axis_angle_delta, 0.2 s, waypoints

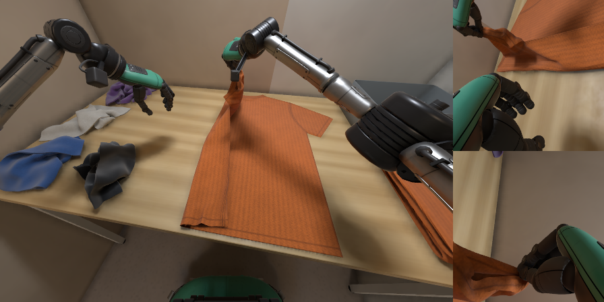R 804 -40 182, 62 -24 -75, 55 81 19, 0, tips 15 47 124, 21 53 126, 2 49 127, -12 47 122, -28 49 109. L 598 209 143, 16 9 -98, -52 85 0, 40, tips 15 -20 124, 21 -75 126, 4 -74 126, -12 -75 122, -28 -77 109. Base. Head 0 34. Camera 188 0 401, 67 0 -74, 0 -100 0

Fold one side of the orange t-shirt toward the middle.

right position: 0.6 2.7 1.7; rotation: 0.09 -0.51 0.86 6.9; thumb: 0.6 3.9 -2.6; index: -0.2 -2.6 -1.4; middle: 0.3 -1.5 -0.9; ring: 0.0 0.1 0.0; little: 0.0 0.1 0.0
left position: 0.0 0.0 0.0; rotation: 0.06 -1.00 -0.07 0.4; thumb: 0.0 0.0 0.0; index: 0.0 0.0 0.0; middle: 0.0 0.0 0.0; little: 0.0 0.0 0.0
base: 0.0 0.0 0.0
